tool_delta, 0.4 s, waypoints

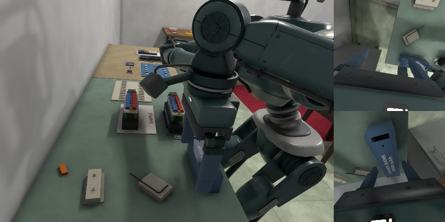R 140 347 484, 3 91 -42, 100 0 8, 68. L 72 236 297, 0 100 0, -12 0 99, 110. Base. Camera 417, 5 46 89, 99 -11 0

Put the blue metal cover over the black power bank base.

R511500524500500500500 L500500500
